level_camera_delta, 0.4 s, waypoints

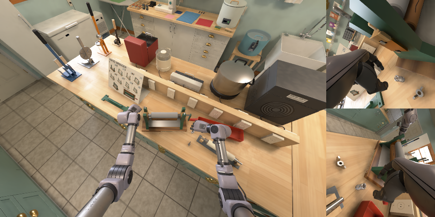R 247 799 286, 1 92 38, -98 -7 20, 22, tips 15 21 124, 23 72 126, 5 43 74, -11 41 66, -27 37 59. L -219 798 416, -25 94 24, -55 7 -83, 21, tips 15 -22 124, 23 -71 125, 5 -43 74, -11 -40 66, -27 -37 59. Base. Head 0 60. Camera 902, 0 87 50, 100 0 0

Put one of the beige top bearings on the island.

R501491499500500500499t500500500i500500500m500500500r500500500l500500500 L500492500501501500501t500500500i500500500m500500500r500501500l499500499 B500500500
